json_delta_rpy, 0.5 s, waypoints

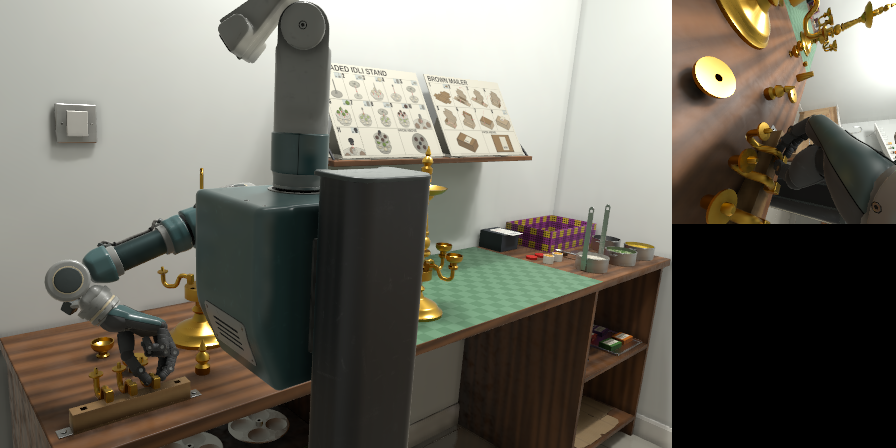R 358 84 54, -49 -5 -87, 2 -100 4, 7, tips 16 37 123, 23 58 124, 6 60 124, -10 40 61, -21 40 55. Base. Camera -524 414 534, 75 -63 -21, -63 -77 5

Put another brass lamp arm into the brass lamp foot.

{"arm": {"position": {"x": 0.0, "y": 0.0, "z": 34.0}, "rotation": {"roll": 0.0, "pitch": -0.2, "yaw": 0.0}, "grip": 0.01, "thumb": {"thumb_x": 1.2, "thumb_y": 16.0, "thumb_z": -5.9}, "index": {"index_x": -1.1, "index_y": -6.9, "index_z": -1.8}, "middle": {"middle_x": -0.2, "middle_y": -10.3, "middle_z": -3.4}, "ring": {"ring_x": 0.0, "ring_y": 0.0, "ring_z": -3.0}, "little": {"little_x": -0.3, "little_y": 0.9, "little_z": -3.3}}, "base": {"forward": -0.1, "left": -0.2, "turn_left": 0.0}}
